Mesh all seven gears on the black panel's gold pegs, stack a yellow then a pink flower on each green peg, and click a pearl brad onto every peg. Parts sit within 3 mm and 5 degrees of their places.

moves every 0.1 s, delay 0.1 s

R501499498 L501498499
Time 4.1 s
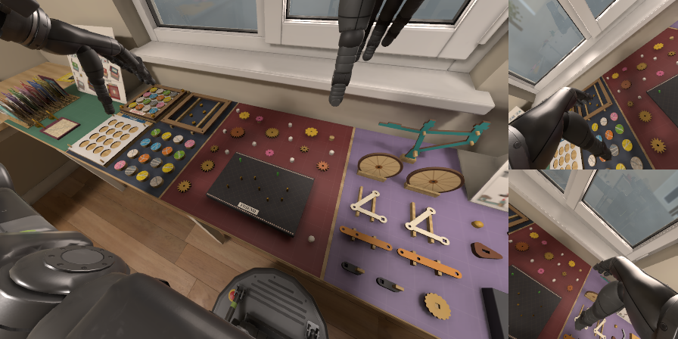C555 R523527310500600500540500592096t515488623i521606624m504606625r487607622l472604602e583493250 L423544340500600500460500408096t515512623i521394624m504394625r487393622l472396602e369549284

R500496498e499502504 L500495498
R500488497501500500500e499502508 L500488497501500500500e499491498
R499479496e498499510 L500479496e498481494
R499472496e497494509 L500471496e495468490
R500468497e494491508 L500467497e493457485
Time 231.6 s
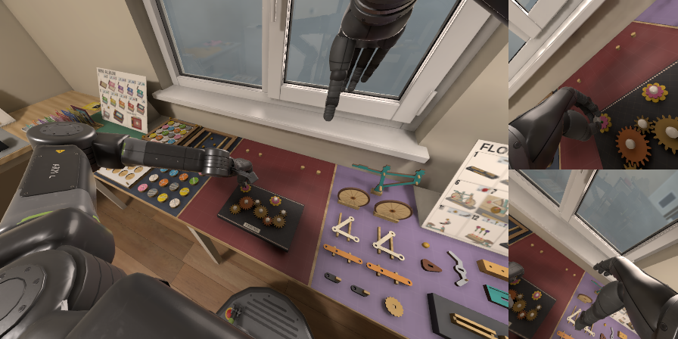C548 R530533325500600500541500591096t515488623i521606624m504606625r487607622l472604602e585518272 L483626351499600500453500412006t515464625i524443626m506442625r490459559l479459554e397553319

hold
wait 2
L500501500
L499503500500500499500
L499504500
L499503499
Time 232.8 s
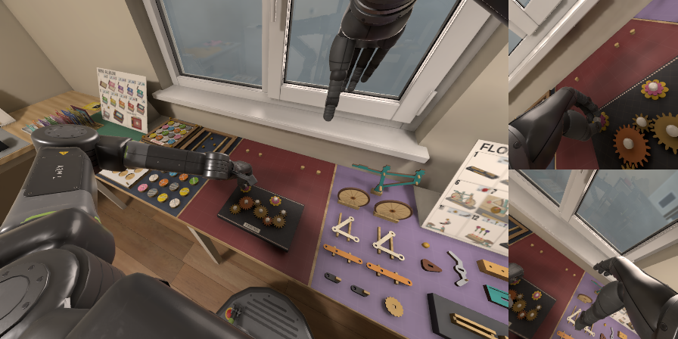C548 R530533325500600500541500591096t515488623i521606624m504606625r487607622l472604602e585518272 L483630351500600500453500412006t515464625i524443626m506442625r490459559l479459554e397555319

hold
Lt500497499i500501499m500502499
Lt499500500i500501500m500500501
Lt500501500i500499500m500499500
Lt500502500i500498500m500498500
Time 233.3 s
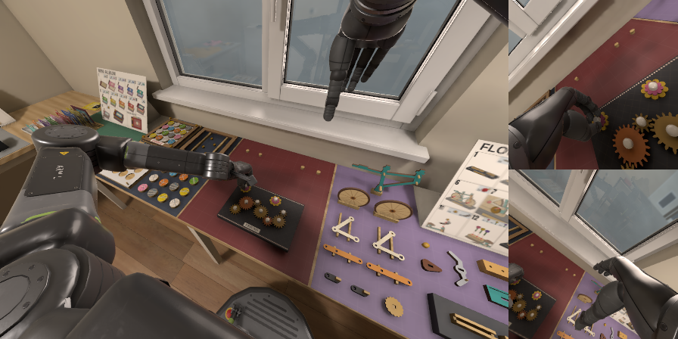C548 R530533325500600500541500591096t515488623i521606624m504606625r487607622l472604602e585518272 L483630351500600500453500412008t516465625i524442626m506442626r490459559l479459554e397555319

Lt500502500i500498500m500497500
Lt500503500i500497500m500497500
Li500497500r500500501l500501501
Lt500501500r500500502l500502503
L500496499
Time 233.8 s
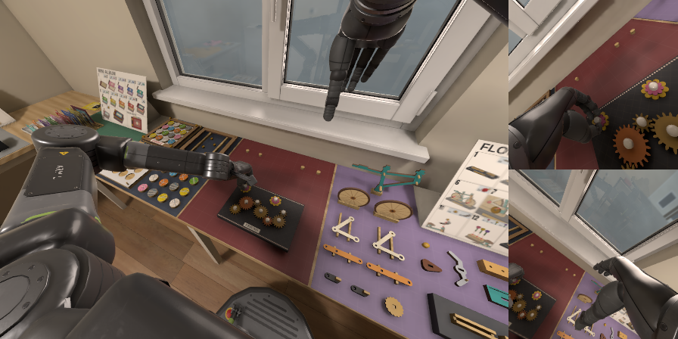C548 R530533325500600500541500591096t515488623i521606624m504606625r487607622l472604602e585518272 L483630351500600500453500412015t515468625i524438625m506439625r490459560l478460554e397555319

L500492499i499500500r500500502l501501503
L502489501r500500502
L504490504r500500502l501500502
L506493508r500500502
L507498509r500500502l500500502
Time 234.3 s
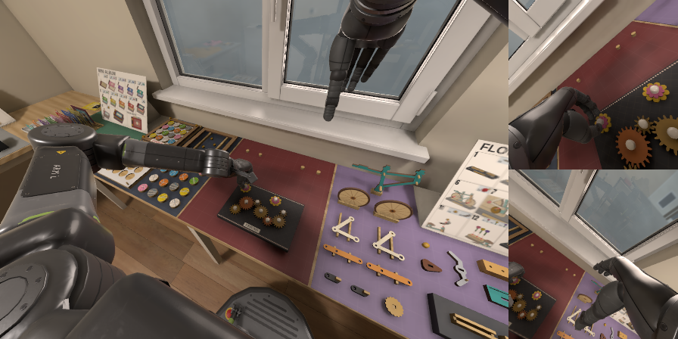C548 R530533325500600500541500591096t515488623i521606624m504606625r487607622l472604602e585518272 L483627352500600500453500412015t515468625i523438625m506438625r490459563l479461558e397554319

L506504507r500500502
L503511503
L501511500r500501501
Lt500499500
L498506499
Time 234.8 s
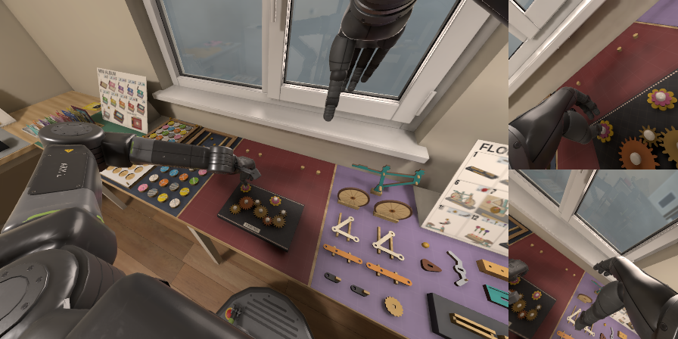C547 R530533325500600500541500591096t515488623i521606624m504606625r487607622l472604602e585519273 L486628356501600500453500412016t515469624i523438625m506438625r490459566l479461560e400555322

L498499500
L497495498e497495498
L496494494
L495496489501500500500
L495500487
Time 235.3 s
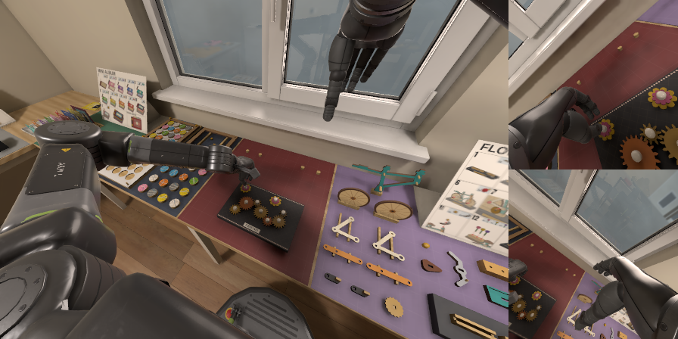C548 R530533325500600500541500591096t515488623i521606624m504606625r487607622l472604602e585518272 L485627354500600499453500412015t515468625i523438625m506438625r490460566l479461560e399553320

L496504490
L498509494
L499510498
hold
hold
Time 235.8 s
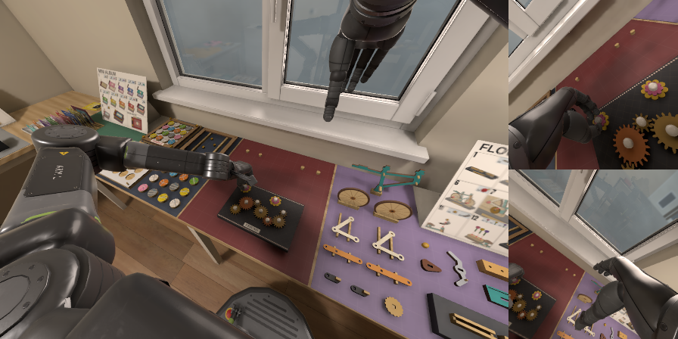C548 R530533325500600500541500591096t515488623i521606624m504606625r487607622l472604602e585519272 L483631351500600500453500412015t515468625i523438625m506438625r490460566l479461560e397556319

hold
Lt500497500i500503500m500503500
Lt500494500i500505500m500505500
Li500505500
Lt500494500i500501500m500505500
Lt500500499m500505500
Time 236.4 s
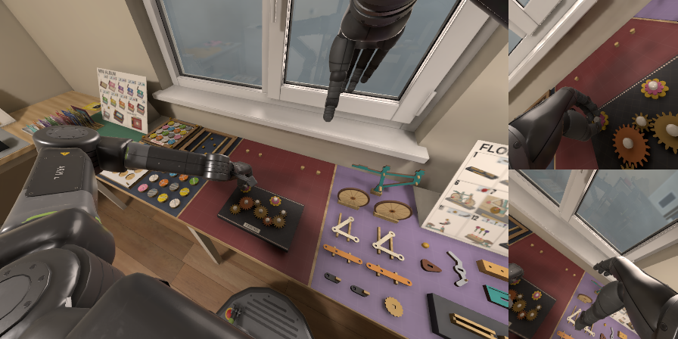C548 R530533325500600500541500591096t515488623i521606624m504606625r487607622l472604602e585519272 L483630351500600500453500412008t515465625i524441626m506442625r490460566l479461560e397555319

Lt500496498i500503499m500501499r500500499l500500499
Lr500500498l500499498
L501497499t500495499
L501494499r500499498l500499498
L501492499
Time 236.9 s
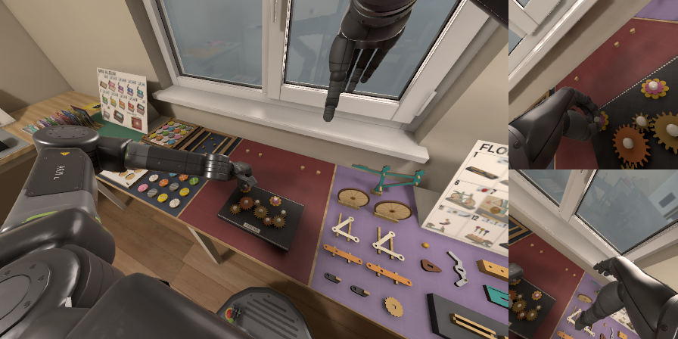C548 R530533325500600500541500591096t515488623i521606624m504606625r487607622l472604602e585519272 L483630351500600500453500412007t515464624i524441626m506443625r490460564l478460558e397555319

L500492499
hold
Lr500500499
Lt500500501i500501501m500501501r500501503l501501503
Lt500498501i500504501m500504501
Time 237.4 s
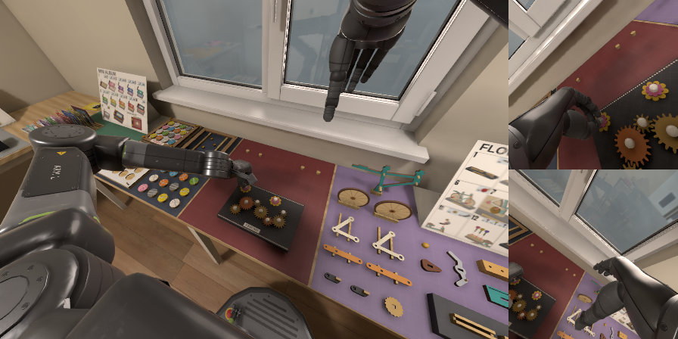C548 R530533325500600500541500591096t515488623i521606624m504606625r487607622l472604602e585519272 L483628351500600500453500412001t515460624i524444625m506444625r490459563l478460557e396555319

Lt500497500i500505500
L501495499t500508500i500494499m500494500
L501490499t500515500i500486500m500486500
L501484497t500520500i501480500m500484499
L500481492t500518500i500483500m500483500
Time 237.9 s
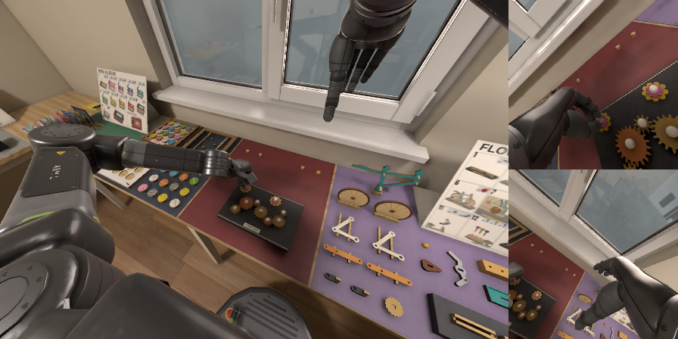C548 R530533325500600500541500591096t515488623i521606624m504606625r487607622l472604602e585519272 L483626351500600500453500412016t515469625i524437626m506437626r490460566l479461560e396554318

L501476486i500489500
L501471481e494488496
L502468479e497486497
L502470479
L502476483
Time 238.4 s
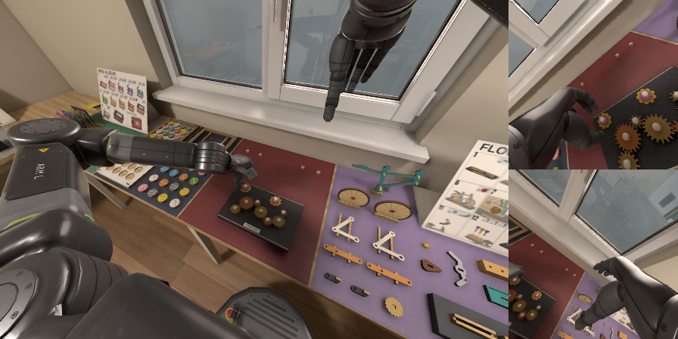C548 R530533325500600500541500591096t515488623i521606624m504606625r487607622l472604602e585518272 L483613344500600500453500412045t515483625i524423626m506423626r490460566l479461560e394548317

L501482487
L501488491
L500492494
hold
hold
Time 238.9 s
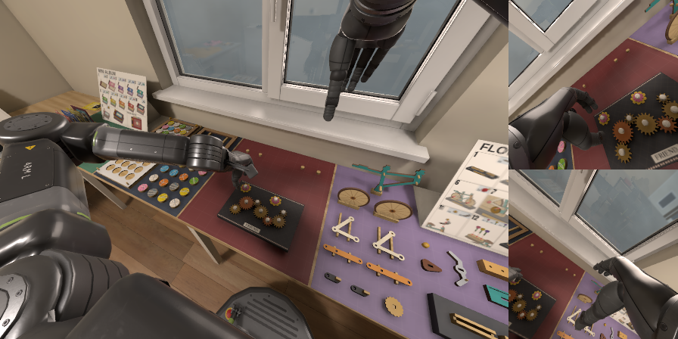C548 R530533325500600500541500591096t515488623i521606624m504606625r487607622l472604602e585518272 L483607339500600500453500412045t515483625i524423626m506423626r490460566l479461560e393547316

hold
hold
hold
hold
hold
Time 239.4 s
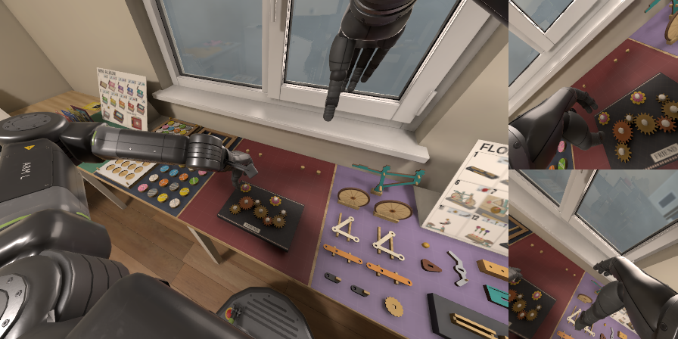C548 R530533325500600500541500591096t515488623i521606624m504606625r487607622l472604602e585518272 L483607339500600500453500412045t515483625i524423626m506423626r490460566l479461560e393547316

hold
hold
hold
hold
hold
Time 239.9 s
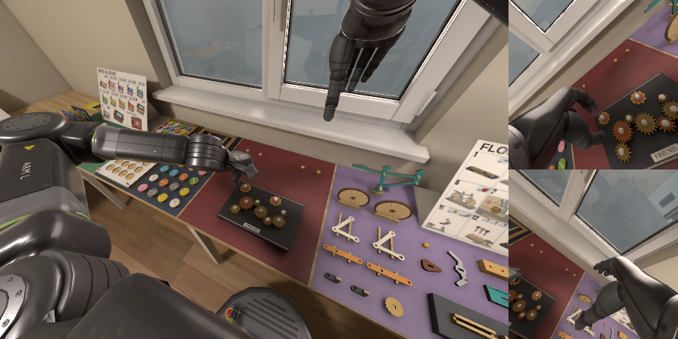C548 R530533325500600500541500591096t515488623i521606624m504606625r487607622l472604602e585518272 L483607339500600500453500412045t515483625i524423626m506423626r490460566l479461560e393547316

done
